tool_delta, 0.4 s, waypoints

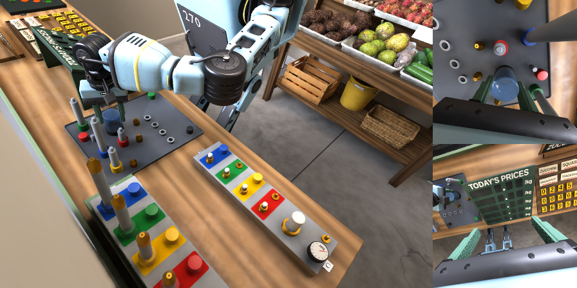R -381 201 837, 0 100 0, -69 0 72, 110. L -248 520 547, 0 100 1, -96 0 -28, 49. Base. Camera 575, 9 73 67, 99 -12 0

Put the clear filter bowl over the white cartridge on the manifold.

L502497467499500499496 B500500500
